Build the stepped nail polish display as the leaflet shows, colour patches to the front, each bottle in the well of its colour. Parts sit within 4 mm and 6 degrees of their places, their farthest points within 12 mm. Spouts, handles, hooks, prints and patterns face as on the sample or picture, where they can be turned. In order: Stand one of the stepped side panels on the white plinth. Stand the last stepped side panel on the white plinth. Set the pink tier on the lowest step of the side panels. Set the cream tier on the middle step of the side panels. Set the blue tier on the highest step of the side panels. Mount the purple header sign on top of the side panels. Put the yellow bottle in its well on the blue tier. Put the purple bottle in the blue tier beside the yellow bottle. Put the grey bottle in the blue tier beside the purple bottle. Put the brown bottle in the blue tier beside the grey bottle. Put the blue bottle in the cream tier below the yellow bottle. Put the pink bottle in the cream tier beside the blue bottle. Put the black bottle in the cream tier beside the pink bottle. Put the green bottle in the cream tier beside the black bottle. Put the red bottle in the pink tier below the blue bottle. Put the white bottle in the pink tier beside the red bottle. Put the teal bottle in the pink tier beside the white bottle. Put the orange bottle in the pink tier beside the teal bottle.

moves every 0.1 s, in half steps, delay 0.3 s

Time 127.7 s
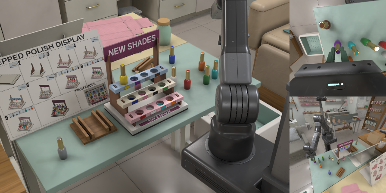C536 R589708611500600500418500442017e568590543

R446406469
R435416463
R423432456
R415444450
R409456448
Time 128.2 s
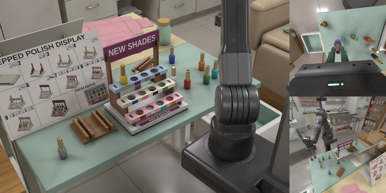C536 R581682606500600500418500442017e564577528

R406466445
R403474446
R401478445
R403484443
R403490443
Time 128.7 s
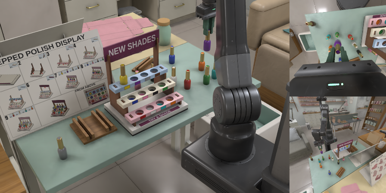C536 R558668594501600500418500442017e555567511

R401494445
R401500445
R403504443
R403510443
R401514445
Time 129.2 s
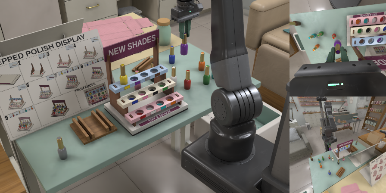C536 R531665579501600500418500442017e548563499

R403518446
R403520446
R406522445
R415520450
R427516457
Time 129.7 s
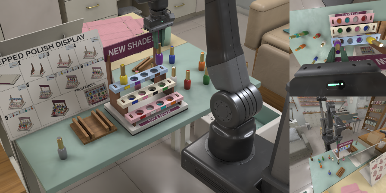C536 R507667566501600500418501442017e540563493

R448510470
R468506483
R486502492
hold
hold
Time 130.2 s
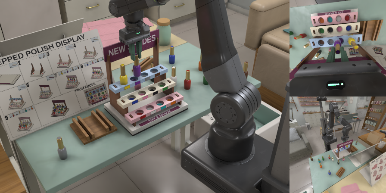C536 R483673553501600500418500442017e531565491

hold
hold
hold
R506498499
hold
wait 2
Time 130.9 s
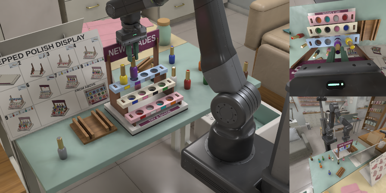C536 R481674552500600500418500442017e530565491

R500506497500498500500
R499514494
R499518494
R501516498502500501500
R503514500
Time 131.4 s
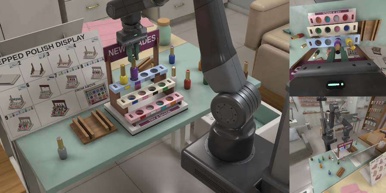C536 R481675552500600500419500442017e530565491

R504510498
R502508497
hold
hold
R502498497
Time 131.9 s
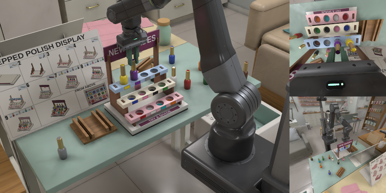C536 R481678552499600501419500441017e529566492

R502490497
R501482498
R501480498
R503486500
hold
hold
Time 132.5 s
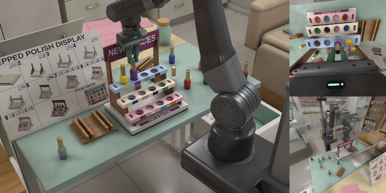C536 R481676551500600500419500441017e530566492

hold
R501508498
R501518498
R501520498
R502516497
R502508497
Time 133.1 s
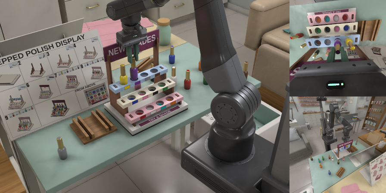C536 R481675551500600500419500441017e530565491

hold
R501508498497500498500
hold
hold
R502498497
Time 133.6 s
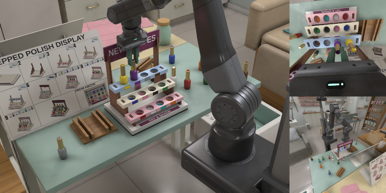C536 R481678551499600501419500441017e529566492

R502490497
R501482498
R503480500
R503486500
hold
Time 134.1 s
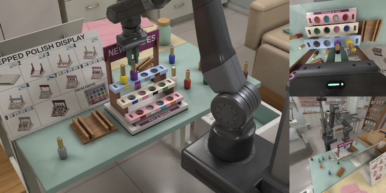C536 R481677551500600500419500441017e529566492

hold
hold
R501508498
R501518498500502500500
R501520498
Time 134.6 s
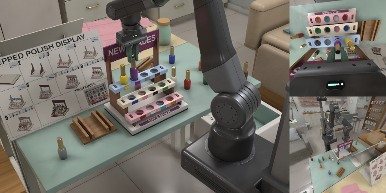C536 R481675551500600500419500441017e530565491

R501514498
R502508497
hold
hold
R502502497500500500500
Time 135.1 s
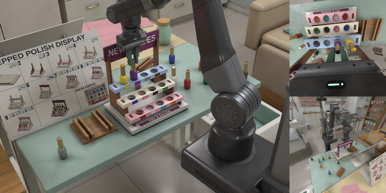C536 R481678552500600501418500442017e529566492

R504498495502500501500
R505498494503500502500
R505498494506500505500
R506498495509500505500
R506500495509500505500
R504502495
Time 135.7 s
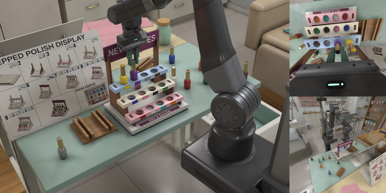C536 R481678551499600502418500442017e530565491

R501502498
R501502498
hold
R501500498
hold
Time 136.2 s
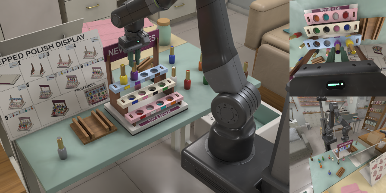C536 R482679550495600507418501442017e532564489

hold
R503500500500500500516
hold
R501500498
hold
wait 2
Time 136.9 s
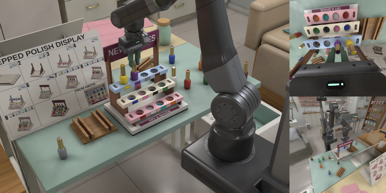C536 R482679550496600507418501442023e532564489

R501488498
R501472498
R496456492
R485446481
R470452464502500501500
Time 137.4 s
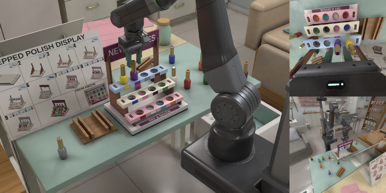C536 R482678550496600507418501442033e532564489

R455474447503500502500
R443498436
R436518428503500502500
R435532427502500504500
R436540426502498504500
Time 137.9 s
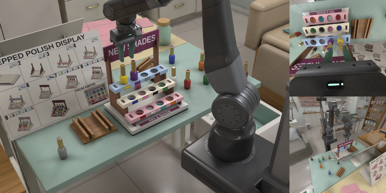C536 R474667541495599509418501442033e535562482

R436542428503500502500
R436544428505500504500
R438544430
R439544428502500504500
R438544430502500504500
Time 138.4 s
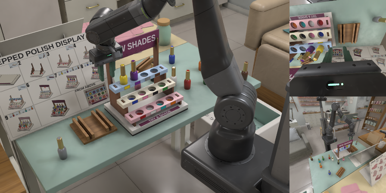C536 R456677522493599512418501442033e526564478

R438544430504498505500
R438544430
R440544431502500504500
R440544431502500504500
R440544431503500502500
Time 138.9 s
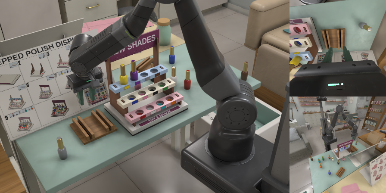C536 R439690503490598515419501442033e511570471

R442540435503500502500
R451534442
R463526456500500503500
R476516472
R489508484
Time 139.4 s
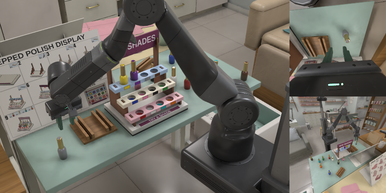C536 R422702484488598518419501442033e496580462

hold
hold
hold
hold
hold
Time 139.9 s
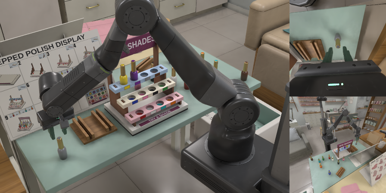C536 R417705479488598518419501442033e491585458

R502498501
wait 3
R503516500
R501532498
R501536498
R503526500
R503514500500500503500
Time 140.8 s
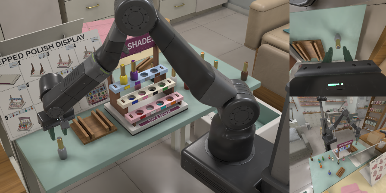C536 R417707479487598518419500442033e490585458

hold
hold
hold
R502498501500500500480
hold
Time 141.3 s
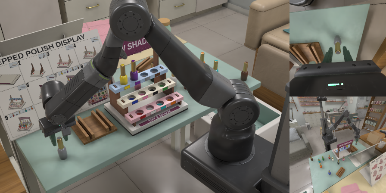C536 R417713479487597518419500442033e487588458

hold
hold
hold
hold
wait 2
R506488502
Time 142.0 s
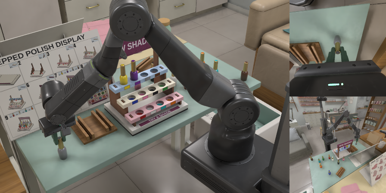C536 R417713479487597518419500442017e487588458

R508472506
R521456519
R544446538
R561440555
R570438564
R570440566
R570440566
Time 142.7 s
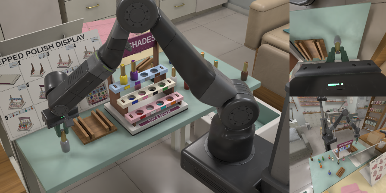C536 R421705483486597518419500442017e493582461

R570440566
R570440566
R570440566
R572440568
R572440568
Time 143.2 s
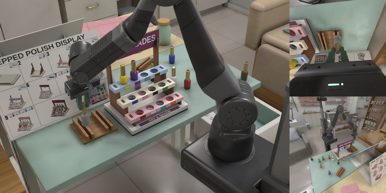C536 R439689501486597518419499442017e512570469

R572440568
R570440566501500498500
R570440566
R570440566
R570440566
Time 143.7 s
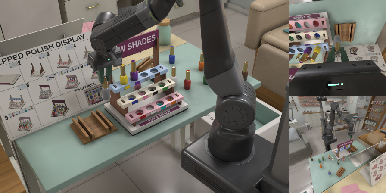C536 R458673519486597518419499442017e532562473

R570440566
R567440567
R567442567
R567448567
R558468562
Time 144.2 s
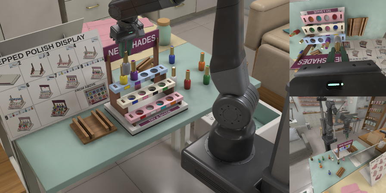C536 R477657537487597518419500442017e548558473

R543502553
R523546543
R504580531
R493596520
R490590513
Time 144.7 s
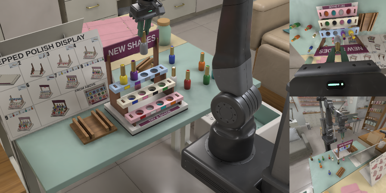C536 R493648554487597518419500442017e553558474

R493570510500500500500
R496546505
R499524502
R501508498
hold
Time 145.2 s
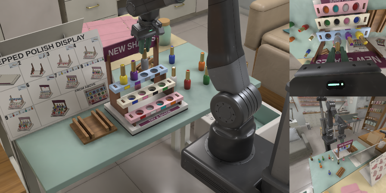C536 R492670560487597518419500442017e542561485

R501498498
hold
hold
hold
R500498497
hold
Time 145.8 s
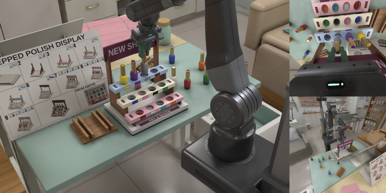C536 R491674560487597518419500442017e540562487

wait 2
R501506496
R501516496
R501518496
R501516498
R501512498
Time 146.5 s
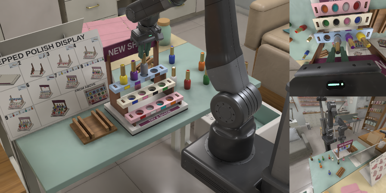C536 R491675559487597518419500442017e540562487

R501510498
hold
hold
hold
R501500498500500500516
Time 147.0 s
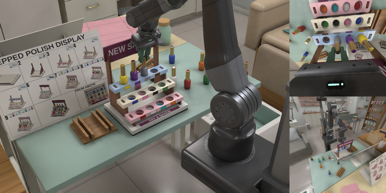C536 R491679559487597518419500442017e538563489

hold
hold
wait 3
R503488500
R504470501
R521460506
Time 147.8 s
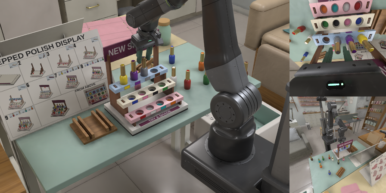C536 R491679559487598518419500442033e538563489

R546462515
R572476525
R592496531
R602514535
R603522536
